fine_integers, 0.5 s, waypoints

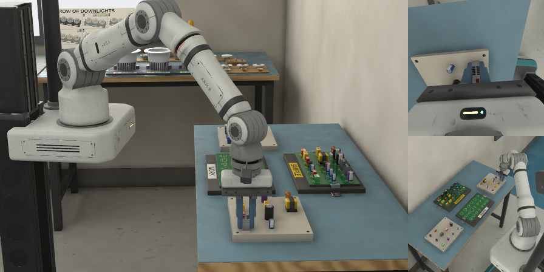R 570 -442 34, 0 -1 -100, -99 -15 0, 15. Base. Camera 671 -1866 680, -13 95 -29, 99 13 -1
56960,-44177,3430,23801,-20380,39,1468,0,0,0

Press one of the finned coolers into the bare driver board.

56826,-43186,8430,23889,-20279,42,40,40,0,0
